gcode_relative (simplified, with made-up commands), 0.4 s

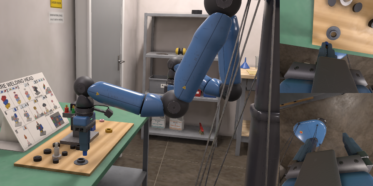R 291 -326 970, 0 0 -100, 0 -100 0, 94. L 526 254 946, 0 0 -100, 1 -100 0, 6. Base. Camera 71 1315 1395, 23 -95 -21, -97 -24 3

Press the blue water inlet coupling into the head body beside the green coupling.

T2 G91 G1 X12.8 Y-24.9 Z24.2 A-0.1 B0.1 C-2.1 S0.4
M100 (base) 0.4 0.5 0.0
